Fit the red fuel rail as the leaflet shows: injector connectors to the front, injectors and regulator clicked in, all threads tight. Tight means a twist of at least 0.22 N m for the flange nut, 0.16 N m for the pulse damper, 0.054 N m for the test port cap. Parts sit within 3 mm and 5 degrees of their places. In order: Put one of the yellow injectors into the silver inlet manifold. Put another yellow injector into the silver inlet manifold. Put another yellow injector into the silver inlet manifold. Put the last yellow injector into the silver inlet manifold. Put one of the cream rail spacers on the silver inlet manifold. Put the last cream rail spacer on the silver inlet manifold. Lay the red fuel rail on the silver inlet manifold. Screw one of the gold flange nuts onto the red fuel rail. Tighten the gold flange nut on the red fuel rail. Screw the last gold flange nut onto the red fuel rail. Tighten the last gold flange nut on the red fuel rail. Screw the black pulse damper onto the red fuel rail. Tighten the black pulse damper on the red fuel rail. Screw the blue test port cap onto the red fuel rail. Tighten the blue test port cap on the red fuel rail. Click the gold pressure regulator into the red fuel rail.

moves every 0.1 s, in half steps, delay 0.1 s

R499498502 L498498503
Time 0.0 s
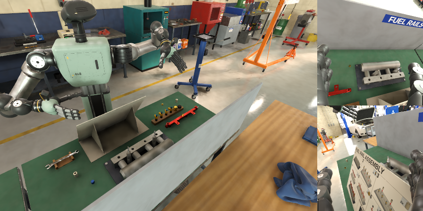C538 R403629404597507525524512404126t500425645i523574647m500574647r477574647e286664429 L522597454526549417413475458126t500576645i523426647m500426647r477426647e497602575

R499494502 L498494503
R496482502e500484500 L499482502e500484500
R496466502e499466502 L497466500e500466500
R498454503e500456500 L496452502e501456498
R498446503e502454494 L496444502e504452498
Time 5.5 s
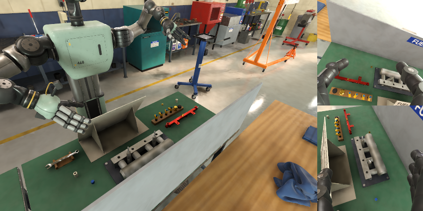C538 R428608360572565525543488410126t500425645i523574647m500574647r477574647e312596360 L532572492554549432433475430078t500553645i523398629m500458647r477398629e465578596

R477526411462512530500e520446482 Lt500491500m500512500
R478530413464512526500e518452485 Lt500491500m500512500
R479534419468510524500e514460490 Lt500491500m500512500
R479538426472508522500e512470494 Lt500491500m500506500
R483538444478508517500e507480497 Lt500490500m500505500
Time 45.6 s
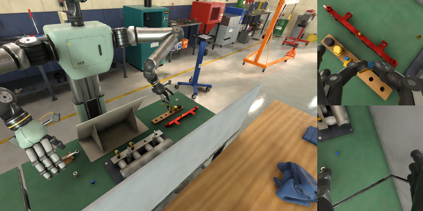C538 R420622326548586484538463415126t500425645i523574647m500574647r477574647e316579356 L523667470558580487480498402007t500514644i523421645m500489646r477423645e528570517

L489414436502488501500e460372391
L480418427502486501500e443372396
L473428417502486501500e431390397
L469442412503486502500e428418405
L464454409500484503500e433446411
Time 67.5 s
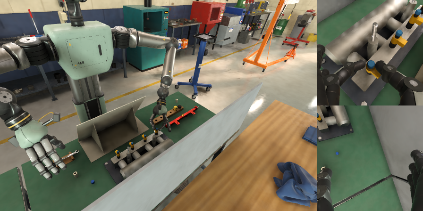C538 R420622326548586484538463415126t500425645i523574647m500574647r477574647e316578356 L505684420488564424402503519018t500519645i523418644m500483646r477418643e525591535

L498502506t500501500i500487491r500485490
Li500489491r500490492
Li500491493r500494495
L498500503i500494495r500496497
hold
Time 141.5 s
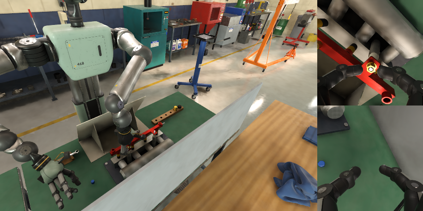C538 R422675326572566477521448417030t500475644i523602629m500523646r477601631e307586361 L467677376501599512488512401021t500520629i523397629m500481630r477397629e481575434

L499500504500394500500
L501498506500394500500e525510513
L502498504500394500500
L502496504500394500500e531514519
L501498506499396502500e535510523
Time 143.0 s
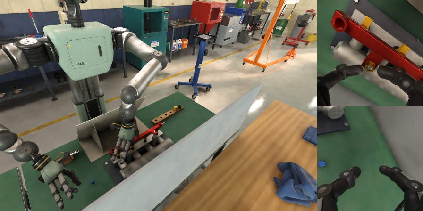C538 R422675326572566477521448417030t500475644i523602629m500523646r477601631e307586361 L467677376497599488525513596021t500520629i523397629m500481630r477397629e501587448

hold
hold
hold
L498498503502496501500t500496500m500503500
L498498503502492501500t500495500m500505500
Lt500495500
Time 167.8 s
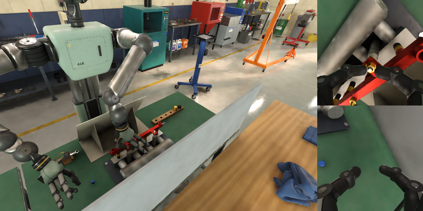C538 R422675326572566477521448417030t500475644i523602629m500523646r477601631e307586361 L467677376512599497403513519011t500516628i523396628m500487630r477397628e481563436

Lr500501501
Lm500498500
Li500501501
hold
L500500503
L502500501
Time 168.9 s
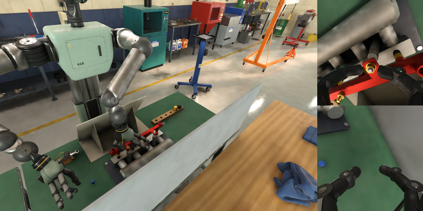C538 R422675326572566477521448417030t500475644i523602629m500523646r477601631e307586361 L467678376512599502403512481021t500520629i523397629m500482630r477398629e481567435

L500498503500406500500
L499500504500426500500
L499500504500466500500
hold
hold
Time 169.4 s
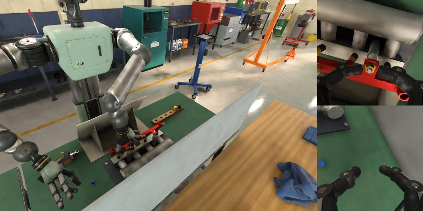C538 R422675326572566477521448417030t500475644i523602629m500523646r477601631e307586361 L467678376508599509437512423021t500520629i523397629m500482630r477398629e480574434

L502498504498498499500t500498500m500501500
Lt500495500m500505500
Lt500495500
L499498504t500496500m500505500
Lt500497500m500505500
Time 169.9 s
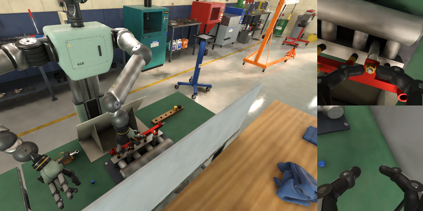C538 R422675326572566477521448417030t500475644i523602629m500523646r477601631e307586361 L467678376508599509438512422014t500517629i523397629m500485630r477398629e480574434

Lt500497500m500505500
Lt500501500m500501500
Lt500495496i500502502m500509494r500503503
Lt500489492i500505504m500518487r500505504
Lt500485490i500508506m500523483r500506505
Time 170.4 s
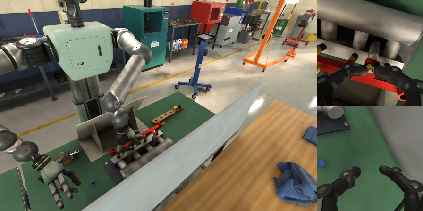C538 R422675326572566477521448417030t500475644i523602629m500523646r477601631e307586361 L467678376508599509438512422008t500515629i523398630m500489630r477399630e480574434

Lt500486490i500506505m500522484r500506505
Lt500484490i500506505m500524484r500506505
Li500494495m500524483r500495496
Lr500491491
Li500495495r500493493
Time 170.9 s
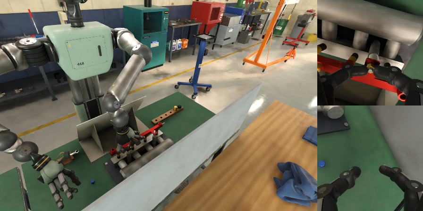C538 R422675326572566477521448417030t500475644i523602629m500523646r477601631e307586361 L467678376508599509438512422007t500514629i523403634m500489630r477400631e480574434

Li500495495r500495495
Li500494495r500497497
Li500494495r500498498
hold
hold
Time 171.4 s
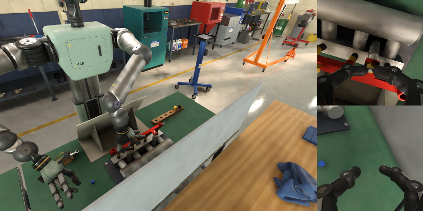C538 R422675326572566477521448417030t500475644i523602629m500523646r477601631e307586361 L467678376508599509438512422007t500514629i523398630m500489630r477396628e480574434

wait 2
L499502504
L499504504500502500500
L499506504500516500500
L499508504500532500500
L499508504500540500500
L499508504502542501500
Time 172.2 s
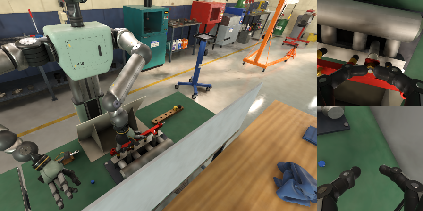C538 R422675326572566477521448417030t500475644i523602629m500523646r477601631e307586361 L467678376509599508429512430007t500514629i523397628m500489630r477397629e481573434

L499508504502542501500
L499508504500542500500
L499508504500542500500
L499508504501542498500
L499508504501542498500
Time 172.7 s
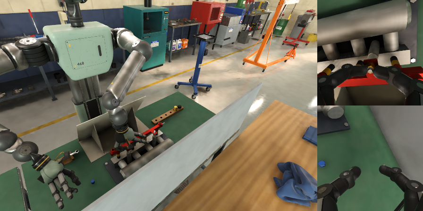C538 R422675326572566477521448417030t500475644i523602629m500523646r477601631e307586361 L467678376511599504408512462007t500514629i523397628m500489630r477397629e481570434

L499508504500538500500e502500501
L499508504500524500500e506510502
L499508504500510500500e503514500
Le495508497
hold
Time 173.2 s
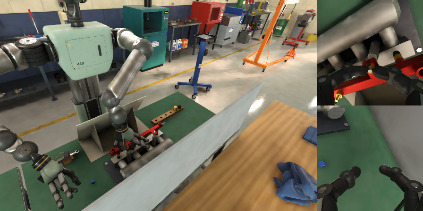C538 R422675326572566477521448417030t500475644i523602629m500523646r477601631e307586361 L467678376512599500402512486007t500514629i523397628m500489630r477397629e482568435

hold
L499508504502518501500
L499508504502536501500
L501508506500540500500
L501508506500542500500
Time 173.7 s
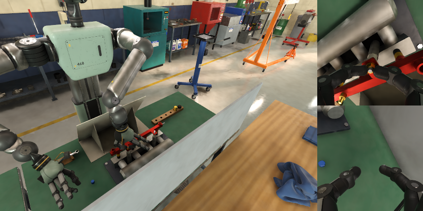C538 R422675326572566477521448417030t500475644i523602629m500523646r477601631e307586361 L467678376512599499401512498008t500514629i523397628m500489630r477397629e482567435

L501508506501542498500
L501508506501542498500
L501508506500542500500
L502508504500538500500
L502508504500524500500
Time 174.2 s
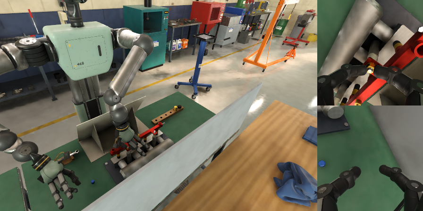C538 R422675326572566477521448417030t500475644i523602629m500523646r477601631e307586361 L467678376511599494407513534009t500514629i523397628m500488630r477397629e483563436

hold
L500508503502504501500
hold
hold
L500504503t500487493m500520488r500499499
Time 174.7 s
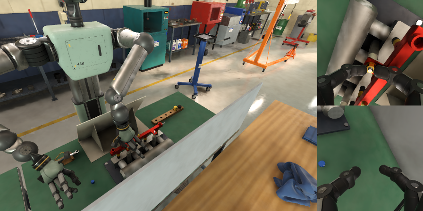C538 R422675326572566477521448417030t500475644i523602629m500523646r477601631e307586361 L467678376510599494411512543009t500514629i523397628m500488630r477397629e483562437

L500500503t500496498m500508497
Lt500501500m500501500r500499500
L499500504m500499500
hold
Lt500501500m500498500r500501501
Lt500504499m500496500r500502502
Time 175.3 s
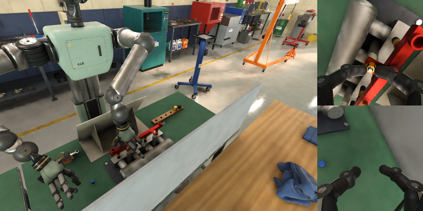C538 R422675326572566477521448417030t500475644i523602629m500523646r477601631e307586361 L467677376510599494411512544011t500516629i523397628m500488630r477397629e483562437

Lt500508499m500492500r500501502
Lm500492500r500499500
Lt500504500i500501501m500495500
hold
hold
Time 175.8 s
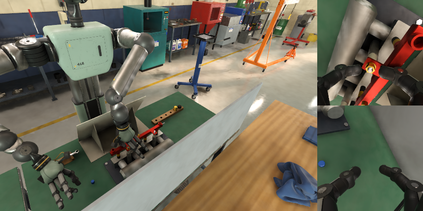C538 R422675326572566477521448417030t500475644i523602629m500523646r477601631e307586361 L467678376510599494411512544026t500523628i523397629m500479630r477398629e483562437

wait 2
L504484505500490500500t500499500
L510470507499476502500m500501500
L533472516497450505500
L558482529497426508500
L578492538499416509500
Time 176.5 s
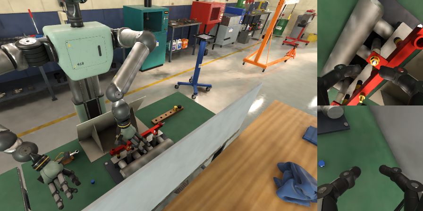C538 R422675326572566477521448417030t500475644i523602629m500523646r477601631e307586361 L470673377510599495404511525025t500522629i523397629m500479630r477397629e487560439

L590498542500412507500
L594504544501414506500
L599508548502412504500
L597512546502418504500
L601518547503420502500
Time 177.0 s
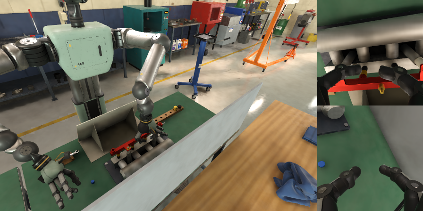C538 R422675326572566477521448417030t500475644i523602629m500523646r477601631e307586361 L494673388505600501416504446025t500522629i523397629m500480630r477397629e504566452

L600522546503422502500
L599528548504424501500
L594534544506430499500
L594540544506432499500
L589546543506436499500
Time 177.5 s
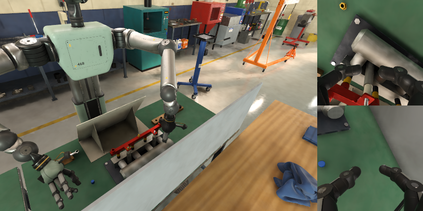C538 R422675326572566477521448417030t500475644i523602629m500523646r477601631e307586361 L521681400500600507474507404025t500522629i523397629m500480630r477397629e512575461

L583552542504442498500
L577558537505448496500
L567560533505458496500
L547550523502470497500
L530538516501480498500
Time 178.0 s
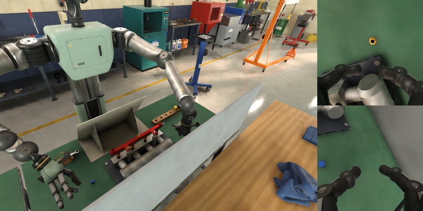C538 R422675326572566477521448417030t500475644i523602629m500523646r477601631e307586361 L544696410496599511526512404025t500522629i523397629m500480630r477397629e509591458

L513518509
L502502504
hold
hold
hold
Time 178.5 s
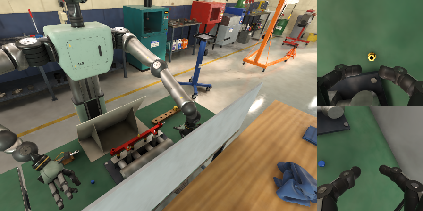C538 R422675326572566477521448417030t500475644i523602629m500523646r477601631e307586361 L548701412495599512535513407025t500522629i523397629m500480630r477397629e503599453

hold
L495498507
L493498507
L494496508
hold
